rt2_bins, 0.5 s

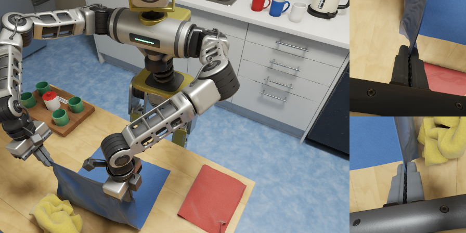R 553 -120 992, 1 27 -96, 100 0 1, 2. L 554 164 993, 2 0 -100, -100 -1 -2, 2. Base. Camera 832 422 1691, -64 -27 -72, -40 92 1

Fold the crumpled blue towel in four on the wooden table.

0 91 127 126 126 113 129 255 90 128 126 128 114 126 255 128 128 128
